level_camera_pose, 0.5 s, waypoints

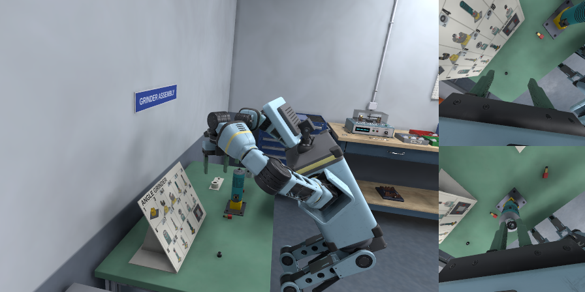R 134 490 1342, 0 100 0, 67 0 75, 21. L 16 440 1073, 1 100 -1, 95 0 31, 72. Base. Camera 755, 2 30 95, 100 -7 0
R533622586500600500567500575021 L504610518501600499595500531072 B500500500

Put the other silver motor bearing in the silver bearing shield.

R535623581500600500567500575013
